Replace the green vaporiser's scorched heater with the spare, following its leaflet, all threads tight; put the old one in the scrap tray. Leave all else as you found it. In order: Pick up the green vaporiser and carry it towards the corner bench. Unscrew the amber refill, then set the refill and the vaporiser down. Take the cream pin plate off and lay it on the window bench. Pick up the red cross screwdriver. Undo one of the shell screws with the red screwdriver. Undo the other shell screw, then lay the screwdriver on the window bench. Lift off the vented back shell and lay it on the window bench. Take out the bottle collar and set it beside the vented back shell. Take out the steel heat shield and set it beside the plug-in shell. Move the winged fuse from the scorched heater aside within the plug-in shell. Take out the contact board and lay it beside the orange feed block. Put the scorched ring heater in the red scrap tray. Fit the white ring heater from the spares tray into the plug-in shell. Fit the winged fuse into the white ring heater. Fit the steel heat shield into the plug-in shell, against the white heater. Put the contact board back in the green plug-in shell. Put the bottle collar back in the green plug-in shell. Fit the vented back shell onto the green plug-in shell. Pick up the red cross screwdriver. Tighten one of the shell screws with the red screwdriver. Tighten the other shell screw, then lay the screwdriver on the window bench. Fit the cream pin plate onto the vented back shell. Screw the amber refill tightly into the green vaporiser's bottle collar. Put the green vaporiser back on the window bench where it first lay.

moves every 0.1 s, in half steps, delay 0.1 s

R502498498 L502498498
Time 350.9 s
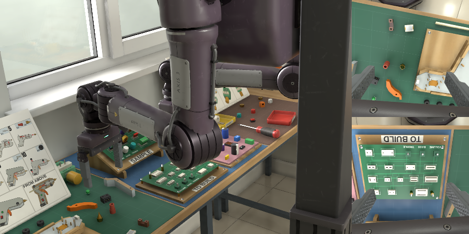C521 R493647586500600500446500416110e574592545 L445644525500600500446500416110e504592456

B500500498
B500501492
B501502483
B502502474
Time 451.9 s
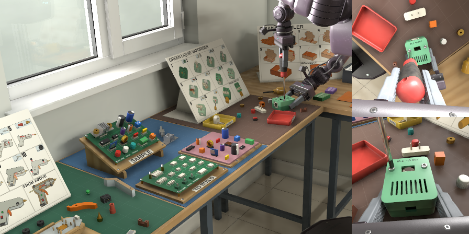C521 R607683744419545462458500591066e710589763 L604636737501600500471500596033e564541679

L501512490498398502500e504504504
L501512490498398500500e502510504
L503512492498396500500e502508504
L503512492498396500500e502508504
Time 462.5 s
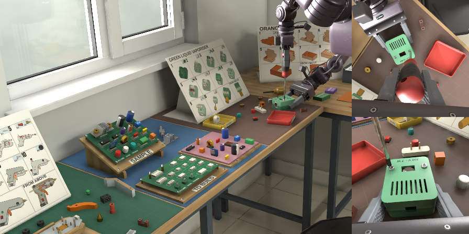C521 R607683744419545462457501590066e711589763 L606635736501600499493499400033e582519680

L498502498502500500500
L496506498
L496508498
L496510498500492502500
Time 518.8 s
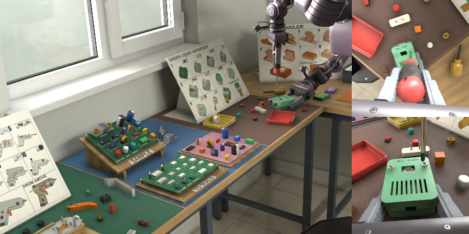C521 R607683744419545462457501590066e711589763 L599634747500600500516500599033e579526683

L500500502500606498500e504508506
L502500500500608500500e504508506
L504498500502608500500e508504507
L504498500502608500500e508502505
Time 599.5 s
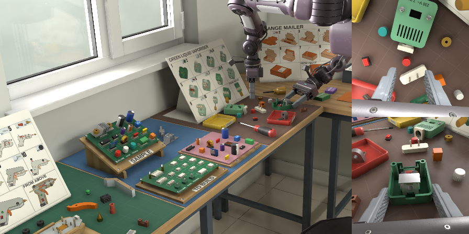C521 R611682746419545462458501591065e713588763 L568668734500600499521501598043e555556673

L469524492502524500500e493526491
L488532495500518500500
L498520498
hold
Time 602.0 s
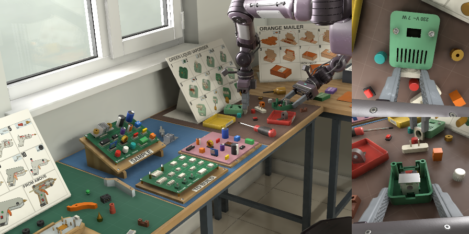C521 R611682746419545462458501591065e713588763 L564679733500600500534500594029e556564673

L502458496
L504454498500492500500
L512458501500482500500
L536462507500470500500
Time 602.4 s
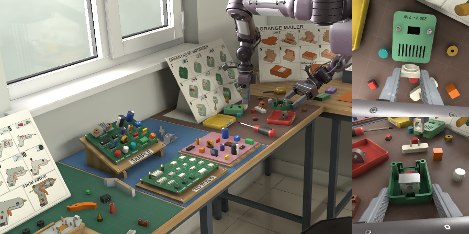C521 R611682746419545462458501591065e713588763 L564670733500600500530500595029e554559671

L562470509500462500500
L579480514500456500500
L589488517500454500500e529514536
L591492517498454500500e537514541
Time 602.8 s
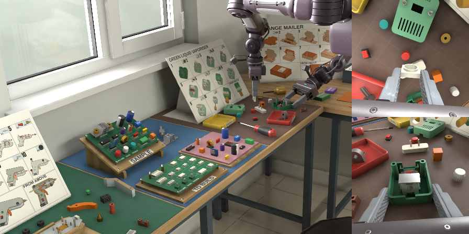C521 R611682746419545462458501591065e713588763 L579665736500600500500500600029e557560676

Re498502500 L583494514500456500500
L571502511500460498500
L555514510500466498500
L532532502500474500500
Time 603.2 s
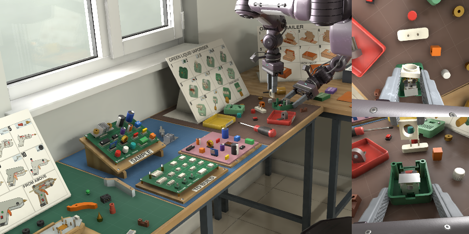C521 R611682746419544462458501591065e713588763 L596665740500600499468501595029e565564682

L510538499500482500500
L500534498
L498524498502498500500
L498514498
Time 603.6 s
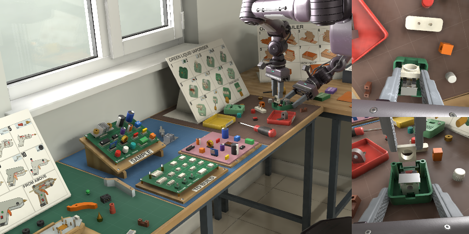C521 R611682746419545462458501591065e713588763 L599672740500600499458501591029e567569683

hold
hold
hold
L496500498490500495500
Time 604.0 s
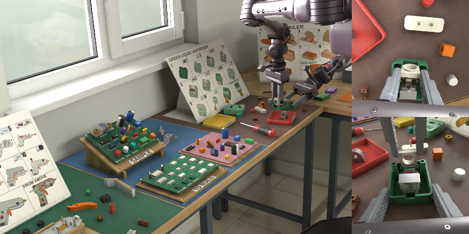C521 R611682746419545462458501591065e713588763 L599674740500600500458500591029e567570683

L494502498483500493500
L498502498488500495500
L500502498
L498502498
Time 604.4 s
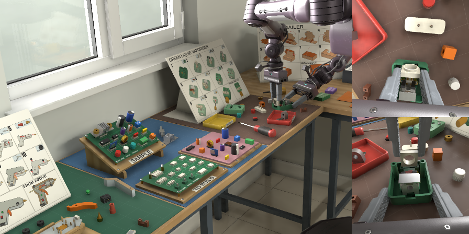C521 R611682746419544462458501591065e713588763 L598675741504600491458509590029e570571686

L498500500504500502500
L498500498510500505500
L500502498516500507500
L500502496
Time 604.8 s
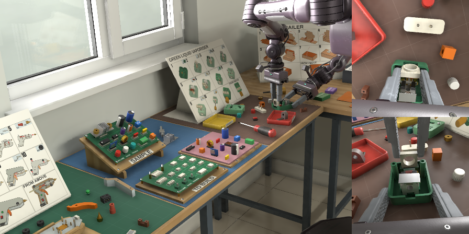C521 R611682746419545462458501591065e713588763 L598675740500600498458502591029e568571684

L500502496
hold
hold
L500498496502500500500
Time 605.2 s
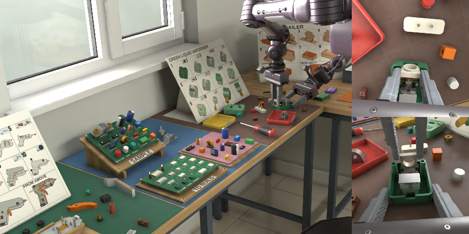C521 R611682746419544462458501591065e713588763 L598676740500600499458501591029e567571684

hold
hold
L500502498
L500506498
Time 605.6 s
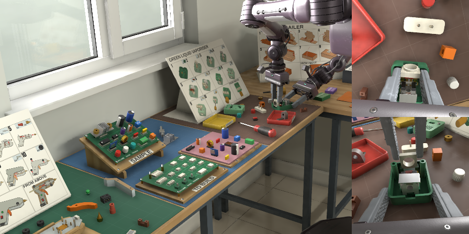C521 R611682746419545462458501591065e713588763 L598676740500600500458500591029e567571683

L500508498
L500508498
hold
hold
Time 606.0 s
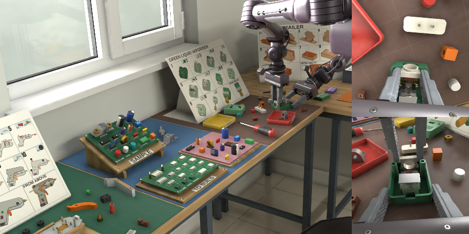C521 R611682746419545462458501591065e713588763 L598677740500600499458501591029e567572683

hold
L498500498500500500511
hold
hold
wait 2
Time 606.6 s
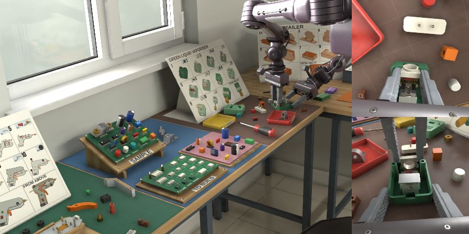C521 R611682746419544462458501591065e713588763 L598677740500600499458501591038e567572683

hold
L502496496
L500482496
L498468498500502500539
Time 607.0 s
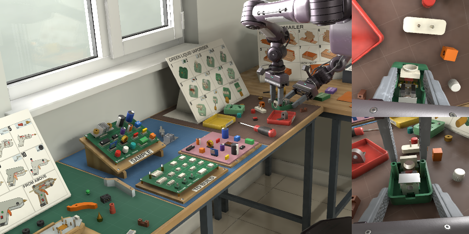C521 R611682746419544462458501591065e713588763 L598677740500600499458501591040e567571683

L490458497500510500500
L478458494500518500500
L450472494500526500500
L422490492500534500500
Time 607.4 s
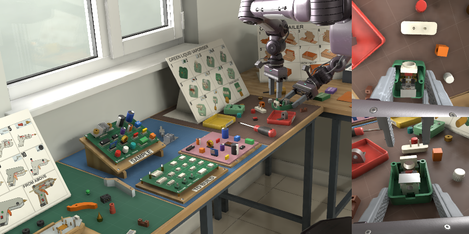C521 R611682746419544462458501591065e713588763 L596669740500600499465500594053e564567682

L408500493500538500500
L404502493500538500500
L406504491500538498500
L408504491502538500500
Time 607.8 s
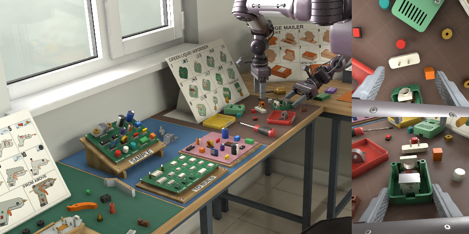C521 R611682746419544462458501591065e713588763 L574669739500600499495501600079e558562676

L414504494502536500500e492488493
L422506494500532500500
L436512495500526500500
L454520495502522500500e498526496
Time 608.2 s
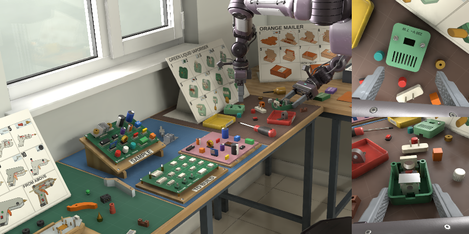C521 R611682746419544462458501591065e713588763 L556670738500600499522501598079e556561674

L474526494502518502500
L490530493500514502500
L500518498500508500500
hold
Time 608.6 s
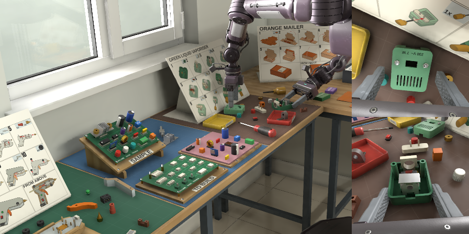C521 R611682746419544462458501591065e713588763 L551675737500600500533500594079e556565674

hold
hold
L500514500
L500528500502502500500
